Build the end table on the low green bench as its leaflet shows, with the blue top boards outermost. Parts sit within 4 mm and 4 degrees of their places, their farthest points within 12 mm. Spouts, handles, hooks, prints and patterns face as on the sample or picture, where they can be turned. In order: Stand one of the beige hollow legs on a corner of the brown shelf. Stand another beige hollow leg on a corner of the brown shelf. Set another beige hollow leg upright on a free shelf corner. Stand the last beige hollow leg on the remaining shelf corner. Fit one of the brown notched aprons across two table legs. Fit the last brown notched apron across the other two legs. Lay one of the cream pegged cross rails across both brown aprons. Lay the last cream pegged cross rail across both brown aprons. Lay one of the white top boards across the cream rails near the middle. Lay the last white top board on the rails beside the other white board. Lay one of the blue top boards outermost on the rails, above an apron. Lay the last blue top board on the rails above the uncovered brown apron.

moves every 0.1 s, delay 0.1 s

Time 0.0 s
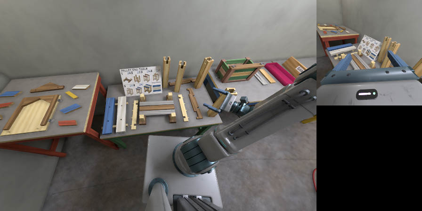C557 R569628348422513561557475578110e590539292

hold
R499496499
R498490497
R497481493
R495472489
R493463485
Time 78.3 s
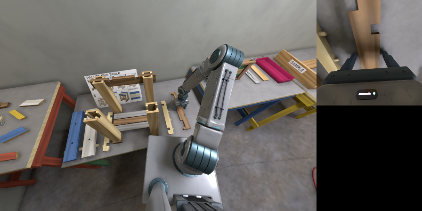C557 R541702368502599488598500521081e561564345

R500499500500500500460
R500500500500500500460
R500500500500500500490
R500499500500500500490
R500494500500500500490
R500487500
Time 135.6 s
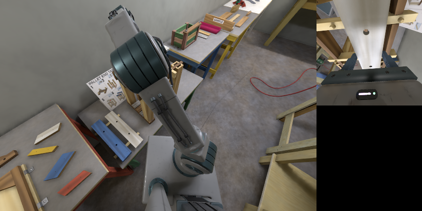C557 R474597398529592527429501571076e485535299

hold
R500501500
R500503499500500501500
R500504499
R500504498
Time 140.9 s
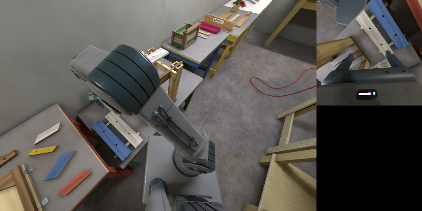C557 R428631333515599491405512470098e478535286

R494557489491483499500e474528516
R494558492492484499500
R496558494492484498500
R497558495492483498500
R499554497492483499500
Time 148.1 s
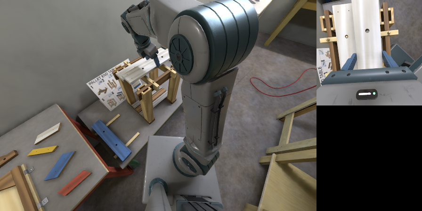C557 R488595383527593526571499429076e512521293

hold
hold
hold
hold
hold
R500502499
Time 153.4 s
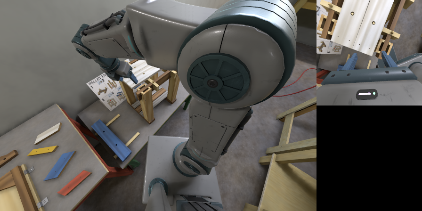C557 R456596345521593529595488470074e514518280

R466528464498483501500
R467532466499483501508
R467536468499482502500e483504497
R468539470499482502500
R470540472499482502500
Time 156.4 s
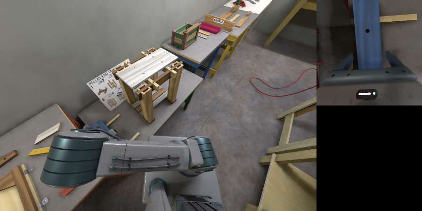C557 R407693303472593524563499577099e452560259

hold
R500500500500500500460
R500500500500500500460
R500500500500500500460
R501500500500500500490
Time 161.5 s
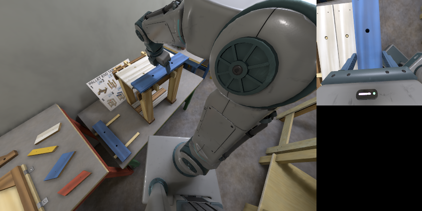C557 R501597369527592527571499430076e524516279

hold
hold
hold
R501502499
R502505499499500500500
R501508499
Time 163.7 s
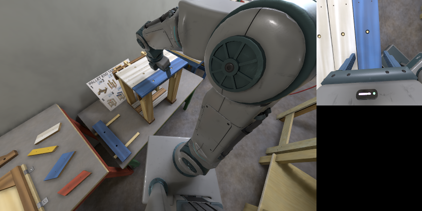C557 R501600369527593526571499430085e524516280

R501495500
hold
hold
R500500500500500500460
R500500500500500500460
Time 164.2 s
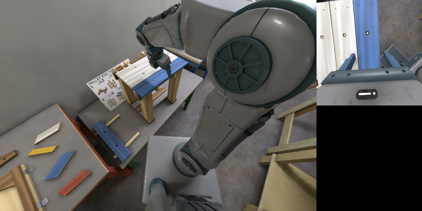C557 R502598369527593526571499430085e524516279

R500500500500500500460
hold
R500501500
R500507500
R500513500
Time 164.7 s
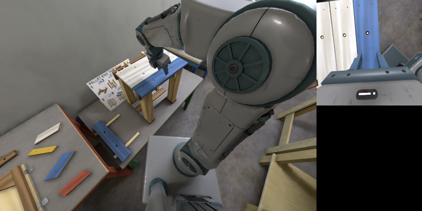C557 R502599369527593526571499430043e524516280

R500516500
R500515501
R500512500
hold
hold
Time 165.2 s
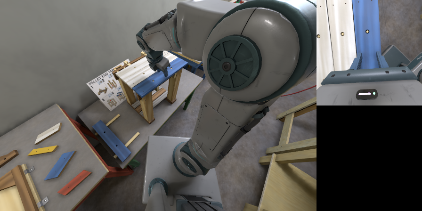C557 R501602369527592527571499430043e523517281

R500504500
R500494499
R499478496499498500500
R496463489500496500500
R490466474502493499500
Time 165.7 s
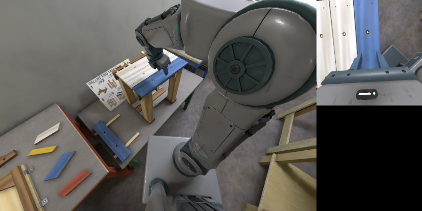C557 R501597368527592527572499431043e524516279

R483478460503491498500
R477491452504488497500
R474499452504486497500e525500478
R471506454503485498500
R469510456502484499509
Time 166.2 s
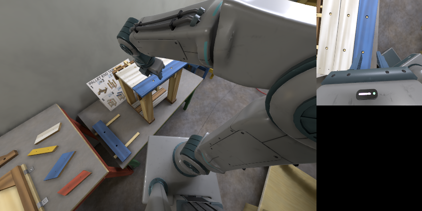C557 R491589347524589538585499447043e536515266

R467514458502483499500
R464518460502482499519
R462523463502482500500
R462526466501482500517
R461530469501481500500
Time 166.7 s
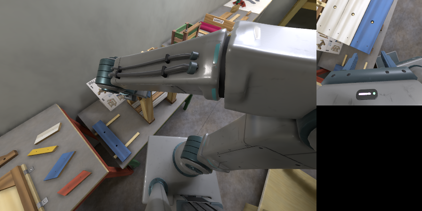C557 R473598327512587547597500475085e539515262

R461532472500481500512
R461535475500482501500
R461537478499482501500
R462540480499483500500
R463541483499483500500
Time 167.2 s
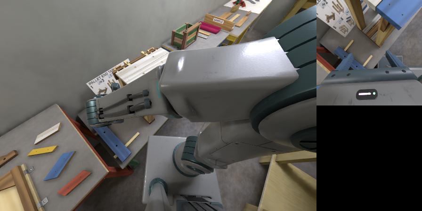C557 R453616314497587549600500508099e528515267

R464543484499483500500
R465544486499484500500
R466545488499485500500
R466545490499485501500e451516509
R468546492499485500500e451519507
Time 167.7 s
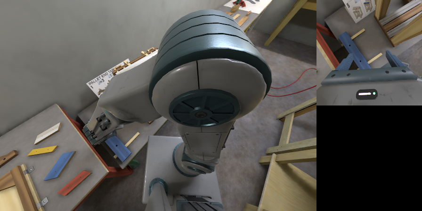C557 R435638306484588545594499535099e505520274

R468547493499486500500e451523505
R470548495499486500500
R470548495498486500500
R472549496498486499500
R473549498499485499500
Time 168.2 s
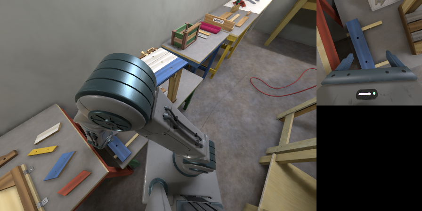C557 R419663302475590537582500558099e480532277

R476545498500484500500
R480538499500485500500
R486525500500488500500
R493513501500491500500
R497504501
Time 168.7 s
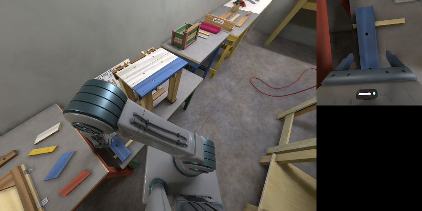C557 R409682301468590528564499577099e462548282

hold
hold
hold
R499506501
R498515501
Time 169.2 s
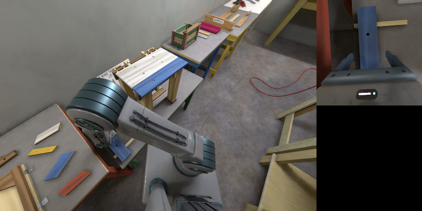C557 R409683302467590528563499577099e462549283

R496524502500501500500
R495527503500502501500
R496525503
R497519503
R498509501
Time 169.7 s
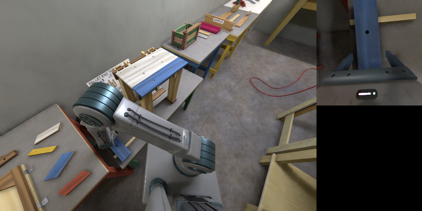C557 R407695303467590528565500576099e456560290

hold
hold
R500500500500500500460
R500500500500500500460
R501500500500500500460
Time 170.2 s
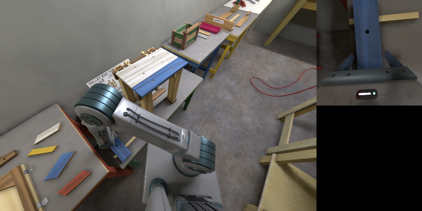C557 R407696303467590528565500576076e455560290

R501500500500500500490
R500499500500500500490
R500494500500500500490
R500487500
R500477500
R500471500e511477482
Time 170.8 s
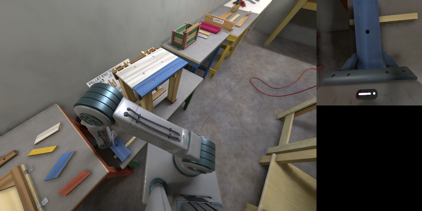C557 R407694303467590528565500576076e456559289

R500474499e511479482
R500481499e508486487
R500490500e505493493
Re502497497
hold
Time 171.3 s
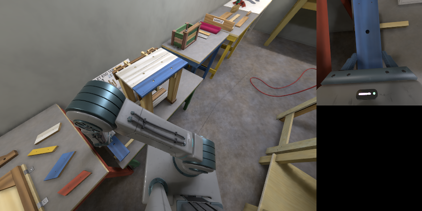C557 R407684303467590528565500576076e461550282

hold
R501491502500501501500
R502481504501503501500
R504466508503505502500
R505456509504506502500e523473479
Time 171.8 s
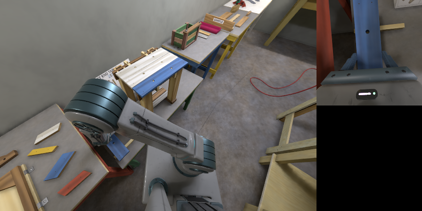C557 R407679304467590530567500574076e463548281

R506448514504508503500e530469485
R507445517504509504500
R507444520505510504500
R508444521505510504500
R508445521504510503500
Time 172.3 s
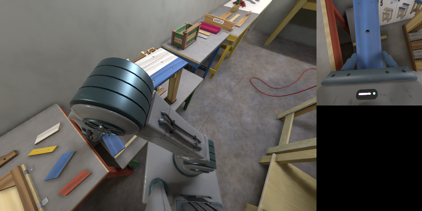C557 R410652312467585542577498563076e478533276

R508446523504511503500
R509446526504512504500
R509447527504513504500
R510449529503513504500
R510451531503514503500
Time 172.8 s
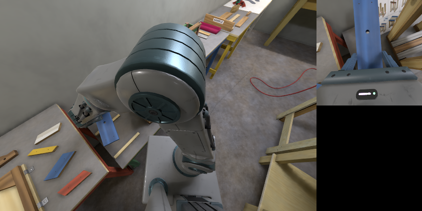C557 R414625325472580554589500546076e495523277

R512453534503515503500
R513454537502516503500
R514458539501517503500
R516462542500518503500
R518467545500518503500
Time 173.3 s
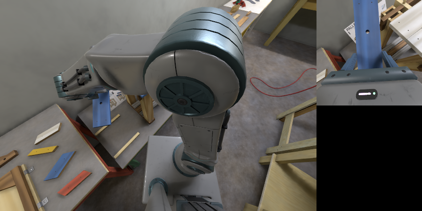C557 R421602343485577562598504519076e504520278

R520471547499519503500
R521476548498519502500e491505512
R521481549497519502500e487508515
R523487550496519502500
R525492551495519501500
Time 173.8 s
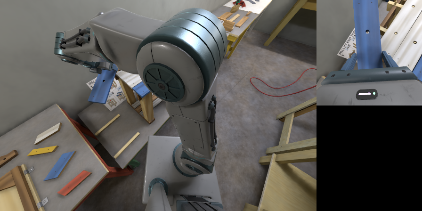C557 R433589370505580560598508481076e500523286

R527496550494518501500
R528500549494518501500
R530503548494517501500
R530505548494517500500
R531507547493517500500
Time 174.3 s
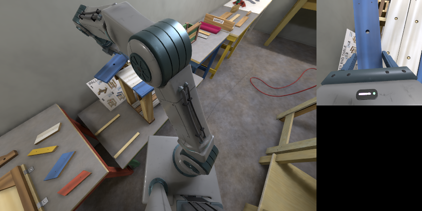C557 R445589393519586548588506454076e494530299

R532508544493517500500
R529509536495516499500
R523509525497514499500
R512512513498509500500
R504513505
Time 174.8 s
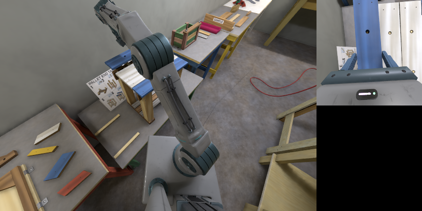C557 R459594411531590532572500431076e490543318

R500509500
hold
hold
hold
R500503499500500499500
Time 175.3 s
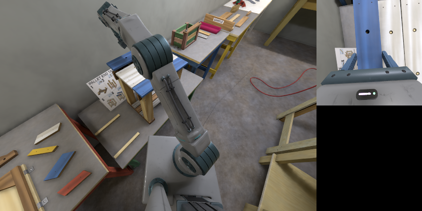C557 R459597412531590531571500430076e490545320

R500506498
R501509499
R502508500
R502509500
R500509500
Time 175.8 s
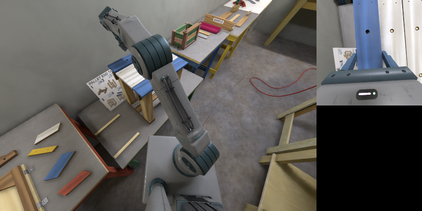C557 R460601411532590531571499430076e489545320

R500508500
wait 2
R500505500
R500502500499500499510
R500501500499500499509
hold
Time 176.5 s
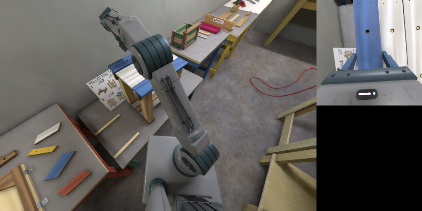C557 R460601411532590531571499430086e489545320

R500499499
hold
R500497500
R500494500
R501492500
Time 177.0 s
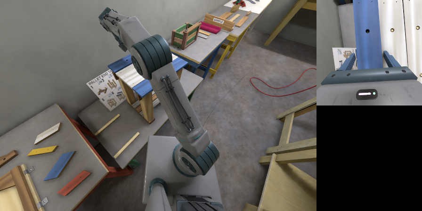C557 R460601411532589531571498430085e489545320

R501493500
hold
R500498500
hold
R500500500500500500460
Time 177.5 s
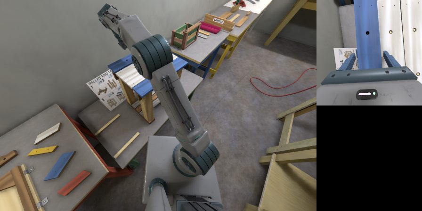C557 R460598411532590531571499430085e489545320

R500500500500500500460
R500500500500500500476
hold
R500504500
R501510500
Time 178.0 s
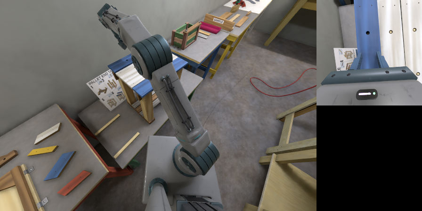C557 R460598411532590531571498430043e489545320

R501514500
R501518500
R500519501
R500512500
hold
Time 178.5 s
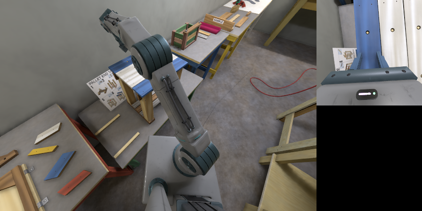C557 R460602412532589532571499430043e489545320

hold
R500506501
R501499500499500500504
R501485498
R503471494499500500529e502493494
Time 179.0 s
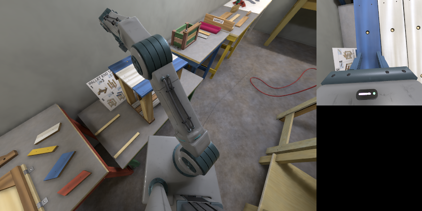C557 R460600411533589531571499430043e490544319

R507462485e506485486
R511463477500500500540
R512465474500500500540
R511469476500500500540
R508478482500500500520
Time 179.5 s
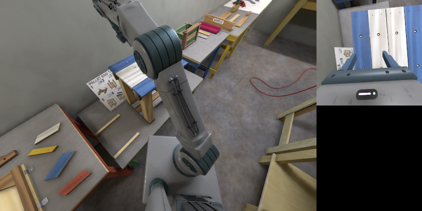C557 R464583402532589531571499430083e493537312

R506485488
R503493494
R501498499
hold
R501500501
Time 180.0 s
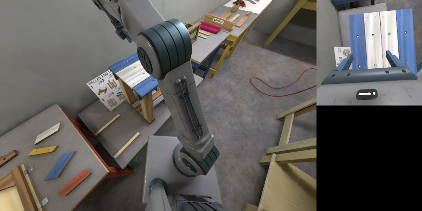C557 R466578398532589531571499430100e497532307

hold
hold
hold
hold
hold
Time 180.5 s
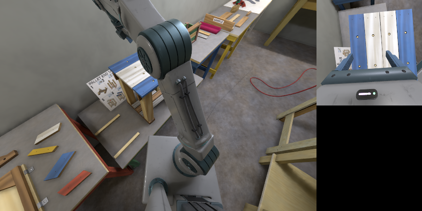C557 R466578398532589531571499430100e497532307

hold
hold
hold
hold
hold
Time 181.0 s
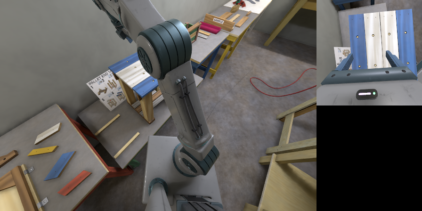C557 R466578398532589531571499430100e497532307

done
